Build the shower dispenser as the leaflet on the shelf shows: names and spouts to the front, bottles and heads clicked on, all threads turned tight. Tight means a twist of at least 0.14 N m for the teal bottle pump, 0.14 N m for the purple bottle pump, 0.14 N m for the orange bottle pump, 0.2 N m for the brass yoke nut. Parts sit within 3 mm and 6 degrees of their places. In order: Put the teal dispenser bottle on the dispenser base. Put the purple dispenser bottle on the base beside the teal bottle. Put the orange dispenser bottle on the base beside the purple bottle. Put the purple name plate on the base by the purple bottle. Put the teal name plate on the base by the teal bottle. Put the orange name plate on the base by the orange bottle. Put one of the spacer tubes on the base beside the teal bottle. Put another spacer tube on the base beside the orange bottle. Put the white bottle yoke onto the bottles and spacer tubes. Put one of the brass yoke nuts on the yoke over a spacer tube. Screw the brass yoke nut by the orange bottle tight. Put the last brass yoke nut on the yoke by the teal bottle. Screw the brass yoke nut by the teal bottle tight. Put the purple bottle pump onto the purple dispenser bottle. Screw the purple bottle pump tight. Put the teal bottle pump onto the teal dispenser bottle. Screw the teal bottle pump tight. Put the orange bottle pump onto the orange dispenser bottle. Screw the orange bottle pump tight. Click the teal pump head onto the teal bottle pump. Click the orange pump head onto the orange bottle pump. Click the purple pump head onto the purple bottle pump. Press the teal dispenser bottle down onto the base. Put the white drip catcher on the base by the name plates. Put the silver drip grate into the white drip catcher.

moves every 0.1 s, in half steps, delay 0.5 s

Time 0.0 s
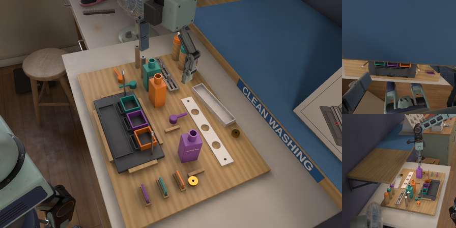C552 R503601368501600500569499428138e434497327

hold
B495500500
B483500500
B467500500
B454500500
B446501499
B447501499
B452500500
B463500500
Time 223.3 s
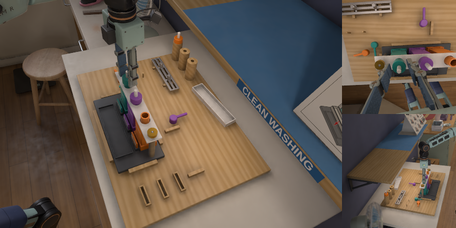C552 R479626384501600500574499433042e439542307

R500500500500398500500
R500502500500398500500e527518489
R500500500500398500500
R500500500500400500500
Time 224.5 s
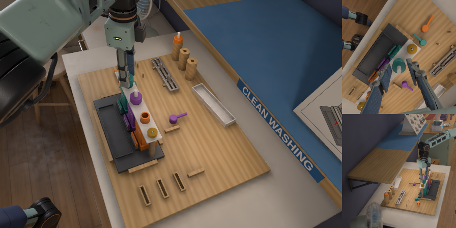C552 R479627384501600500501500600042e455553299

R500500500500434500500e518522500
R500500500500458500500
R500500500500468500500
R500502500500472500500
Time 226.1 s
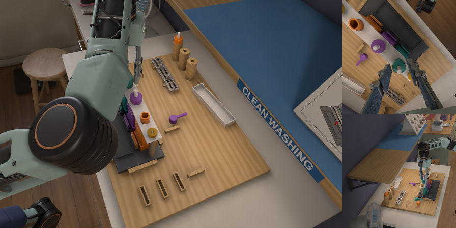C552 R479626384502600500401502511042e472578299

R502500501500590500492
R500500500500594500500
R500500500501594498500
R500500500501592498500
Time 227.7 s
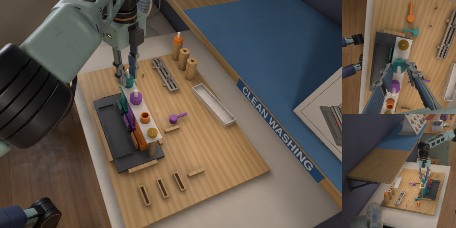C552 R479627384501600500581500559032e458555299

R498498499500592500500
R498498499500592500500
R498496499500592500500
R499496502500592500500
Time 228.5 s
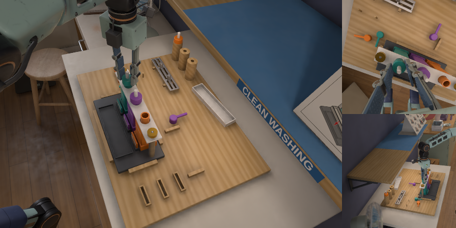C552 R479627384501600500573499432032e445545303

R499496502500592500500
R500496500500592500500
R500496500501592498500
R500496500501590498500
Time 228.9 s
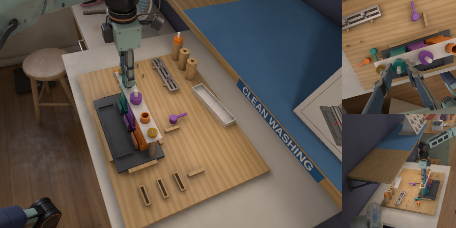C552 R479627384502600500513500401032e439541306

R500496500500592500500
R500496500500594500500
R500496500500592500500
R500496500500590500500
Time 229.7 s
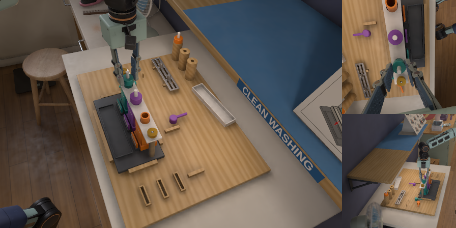C552 R479627384501600499405501469032e431539312

hold
hold
R498494499502482501510
R498494499502458501509
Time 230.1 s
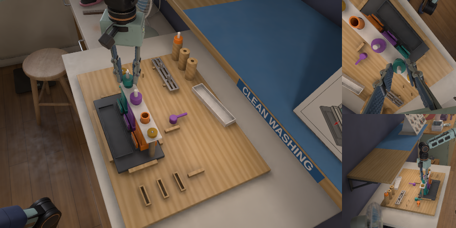C552 R479627384501600499401502516032e429538314

R499496497502426501500
R501504498500400500500e518504484
R501504498500388500500
R498502499500386500500
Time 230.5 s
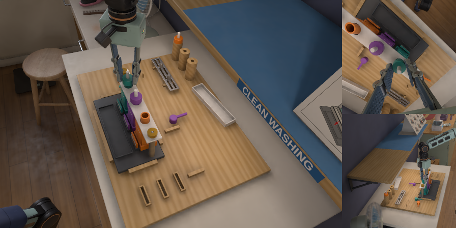C552 R479627384501600499401501514033e429538314

R498502499500388500500
R500500500498388499500e524508487
R500500500498388499500
R500500500500390500500
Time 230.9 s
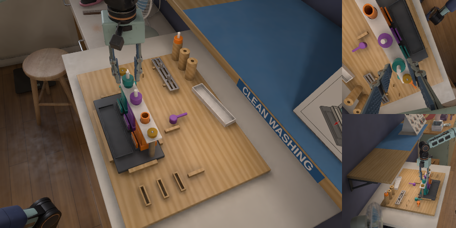C552 R479626384501600500409501458041e432538311

R498500499499388502500
R501500498500388500500e527514486
R502502501500386500500
R500500500500388500500
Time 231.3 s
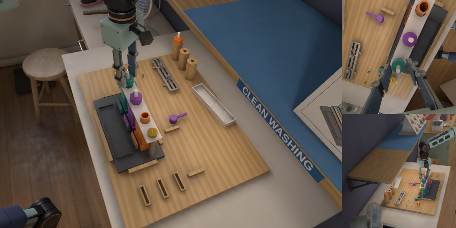C552 R479626384502600500482500402041e436540308

R499500502500388500500
R500500500500388500500e528518487
R501500498498388499500
R500500500498386499500
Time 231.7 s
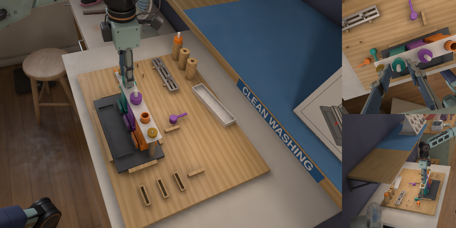C552 R479626384501600500553500415041e441542305

R499500502500386500500e533522487
R500500500500386500500
R501502498500386500500
R498502499500388500500e529528490
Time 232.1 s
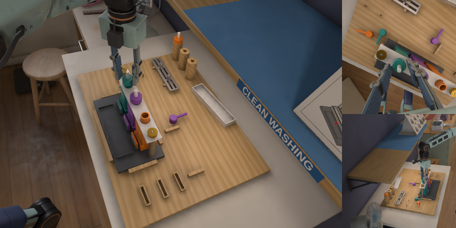C552 R479626384501600500600499494041e446546303

R500500500500388500500
R502500501500388500500
R499500502500388500500e529532494
R500500500498386499500
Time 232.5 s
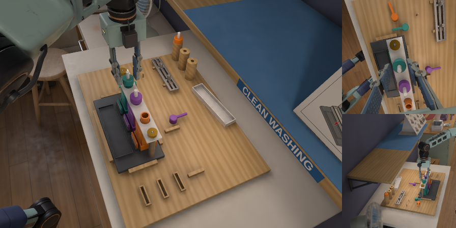C552 R479626384501600500577499564041e453550300

R501500498500386500500
R499500502500388500500e524532496
R500502500501390498500
R500502500500392500500
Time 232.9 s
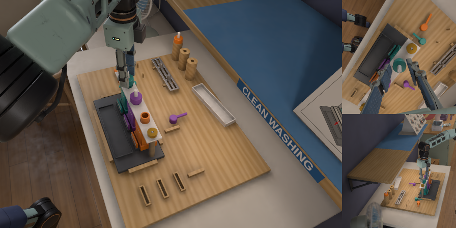C552 R478626384501600500493500600041e459557298

R500500500500422500500
R500500500500456500500e510516502
R498500499500470500500e513520502
R500500500498474499500e523542507
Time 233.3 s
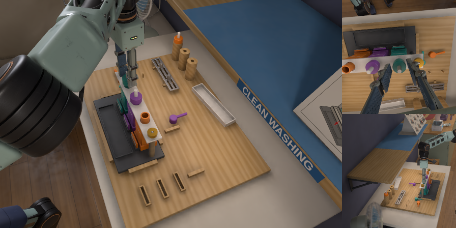C552 R479626384501600500427501568041e464564297

R497500501498474499500e546596520
R502502501500482500500e544608523
R505504498500492500500
R501500498
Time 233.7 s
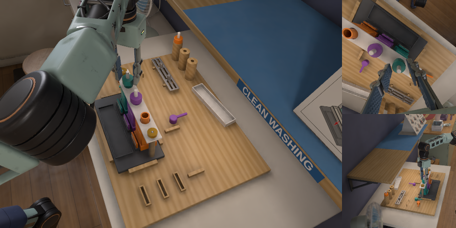C552 R478627384501600500402501521041e467568297

hold
hold
R500500500500508500484
R500500500500520500500
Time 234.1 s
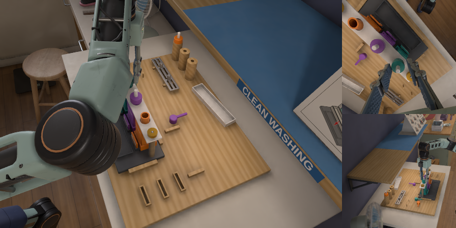C552 R479627384501600501400501508041e474585300

R500500500500542500500
R500500500500570500500
R500500500500586500500
R500500500500590500500
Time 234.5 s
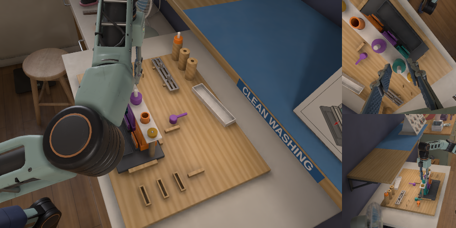C552 R479627384501600500400501508041e474584301

R500500500500592500500
R500500500500594500500
R500500500500592500500
R500500500500592500500
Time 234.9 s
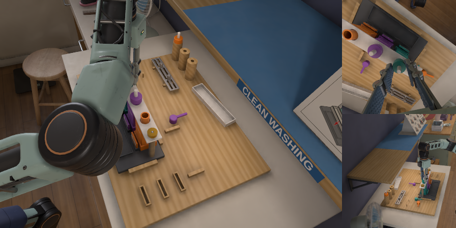C552 R479627384501600500415501553032e473580300

R501500498502592501500
R500498500502592501500
R500498500500590500500
R499498502500592500500
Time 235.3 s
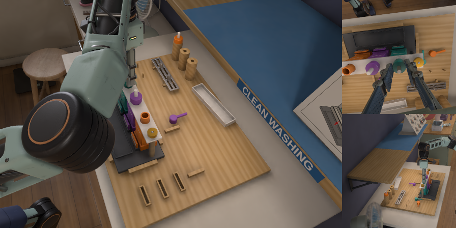C552 R478627384501600500461501592032e470573298

R500498500500592500500
R500498500500592500500
R500498500500592500500
R498498499500592500500
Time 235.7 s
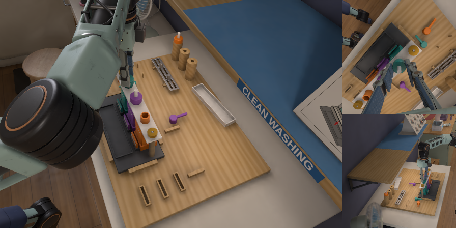C552 R479627384501600500529499596032e466567297

R498498499501592498500
R497498501500592500500
R497498501500592500500
R497498501500590500500
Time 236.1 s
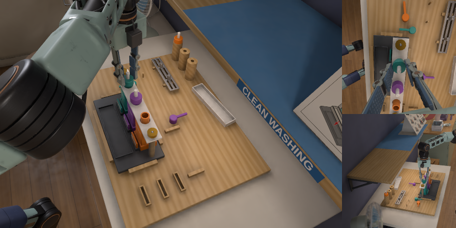C552 R479627384501600500584499555032e461560298

R497498501502590501500
R499498502502592501500
R499496502499594502500
R497496501499592502500
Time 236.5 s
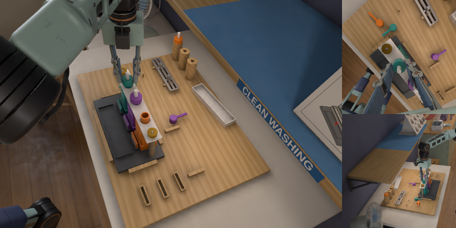C552 R479627384501600501598499479032e455553299

R497496501500592500500
R497496501500592500500
R497496501500592500500
R497496501501590498500
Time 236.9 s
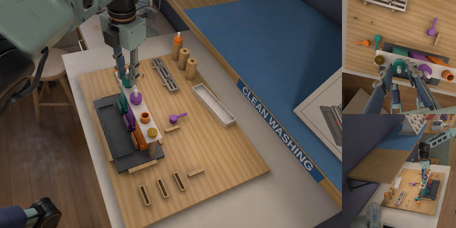C552 R479627384502600500569499427032e449548302

R499496502502590501500
R499496502502592501500
R499496502500592500500
R499496502501592498500
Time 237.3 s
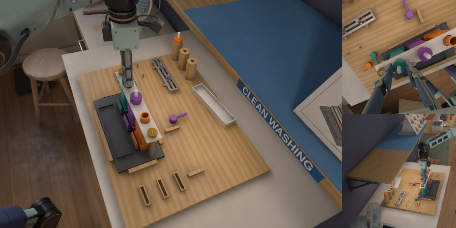C552 R479627384502600500497500400032e443544305

R499496502501592498500
R500496500500590500500
R500496500502588501500
R500496500502582501500
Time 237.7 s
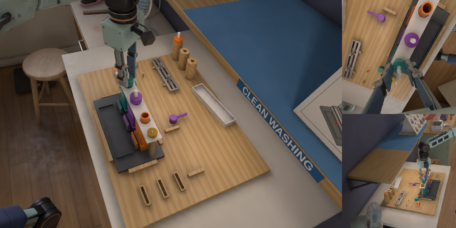C552 R479627384501600500434501425032e438541308

R500494500500568500500
R500494500500540500500
R500494500500514500500
hold
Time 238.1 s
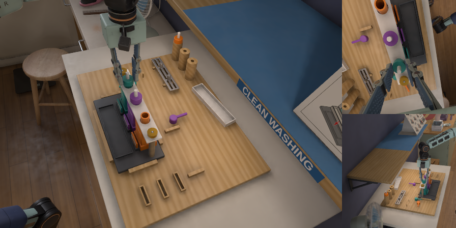C552 R479627384501600500401501484032e433539311

hold
R500494500500482500510
R500494500500458500509
R500496500500426500500e517502488
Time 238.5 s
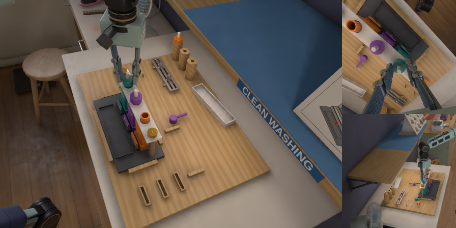C552 R479627384501600500401501516032e431539312

R500504500500400500500
R501504498500390500500
R498502499500388500500
R498502499500386500500e525512485
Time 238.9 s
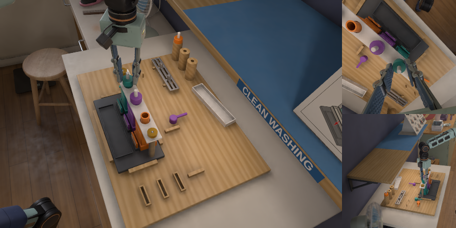C552 R479626384502600500400502502041e432539311

R500502500500388500500
R501500498498388499500
R500500500498386499500e528514487
R500500500500388500500
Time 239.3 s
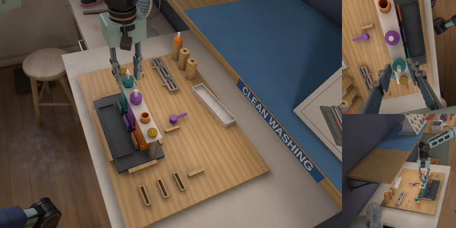C552 R479626384502600500422502438041e436540309

R503502499500388500500
R500500500500386500500
R499500502498386499500e530522488
R500500500498386499500
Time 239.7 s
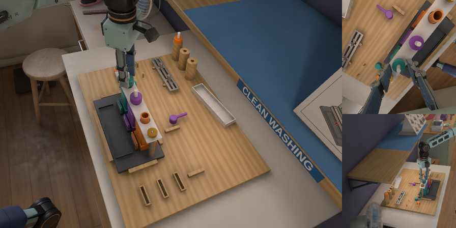C552 R479627384502600500496500400041e441542305

R500502500500388500500
R500500500500388500500e530524488
R500500500498388499500
R500500500498388499500
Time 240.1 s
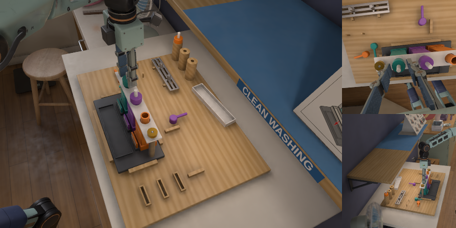C552 R479627384502600500579499439041e447546302

R500500500500386500500e531530490
R500500500500386500500
R500502500500386500500
R500500500498388499500e527532495
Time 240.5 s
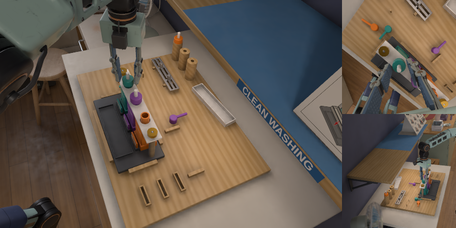C552 R479627384502600501600498508041e453551300

R500500500498388499500
R500502500500388500500
R499500502500388500500e523532498
R500500500500386500500
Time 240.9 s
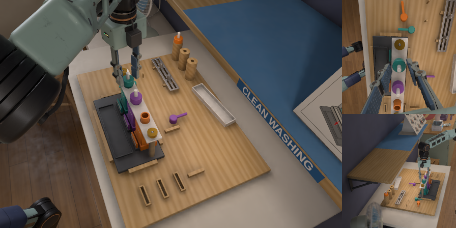C552 R479627384501600501550499587041e459557298

R500502500500388500500
R500500500500386500500e520532500
R500500500500394500500
R500502500500426500500
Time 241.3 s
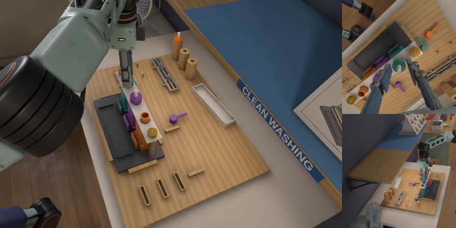C552 R479627384501600500478500598041e465564298

R500500500501460498500
R500500500501476498500
R498500499500478500500e513526506
R497500501498478499500e526560515
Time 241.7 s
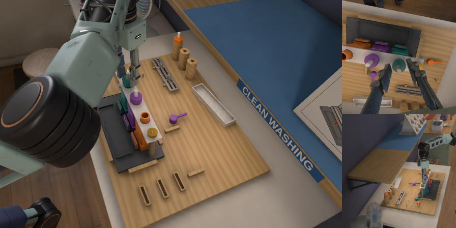C552 R479627384501600501412501548041e469571298

R496500505498476499500e537608535
R497502501500482500500e536634546
R504504497e519592529
hold
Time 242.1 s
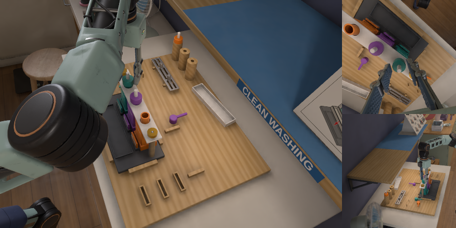C552 R479627384502600501402501518041e470574298

hold
hold
hold
R501500498500500500484
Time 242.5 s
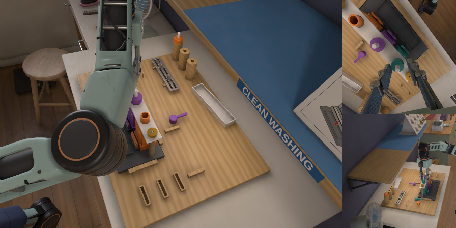C552 R478627384501600501400501504041e477596304

R501500498500508500500
R500500500499522502500
R497500501499548502500
R497500501500574500500
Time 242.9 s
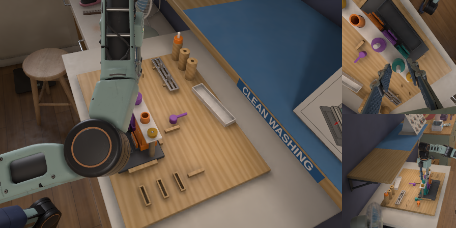C552 R478627384502600501400502504041e477596305

R498500499500590500500
R500500500500594500500
R500500500500594500500
R500498500500594500500
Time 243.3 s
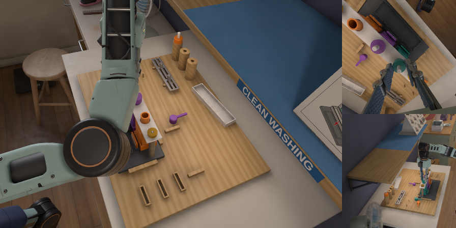C552 R479627384501600500405501530032e476594304

R500498500500594500500
R500498500500594500500
R500498500502594501500
R500498500502594501500
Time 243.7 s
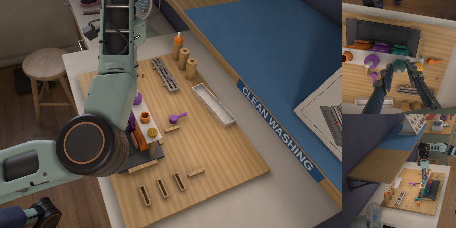C552 R478627384502600500439501580032e476590302

R500498500500596500500
R500498500500596500500
R500498500502594501500
R500498500502592501500
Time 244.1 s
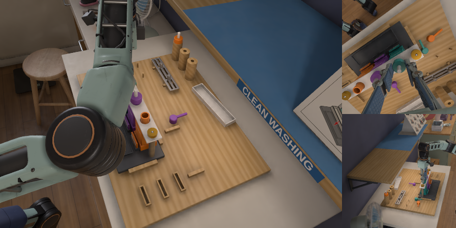C552 R478627384501600500514500599032e474584300

R500498500500592500500
R500498500500594500500
R500498500502594501500
R498496499502594501500
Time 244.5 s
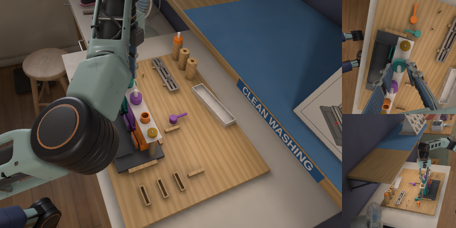C552 R479627384501600500570499572032e472577299

R498496499500594500500
R498496499500594500500
R498496499500594500500
R498496499500594500500
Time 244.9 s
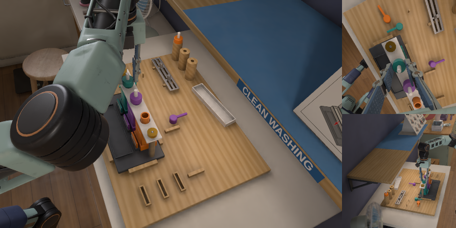C552 R479627384501600501600499509032e468570298

R499496502500594500500
R499496502500592500500
R499496502502594501500
R498496499502594501500
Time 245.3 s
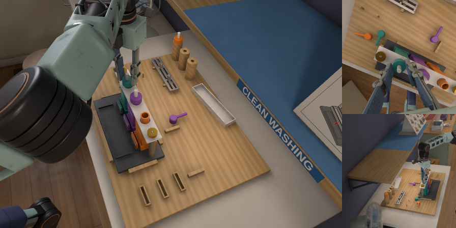C552 R479627384502600501582499443032e464562297

R497496501502592501500
R497496501500594500500
R499496502500594500500
R499496502500594500500
